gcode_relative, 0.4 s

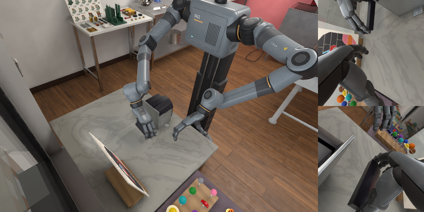R 586 53 83, 6 0 -100, 6 100 1, 96, tips 17 -17 119, 30 117 118, 6 114 121, -18 106 121. L 474 269 131, 22 43 -88, -77 63 12, 96, tips 16 31 111, 31 -124 111, 6 -125 113, -20 -125 109. Base. Camera 991 535 854, -52 -50 -69, -73 68 6

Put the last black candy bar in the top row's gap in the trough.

T1 G91 G1 X15.3 Y-22.9 Z45.9 A-0.1 B0.0 C-12.6 S96.0
T1 M100 (thumb) -1.1 0.9 0.1
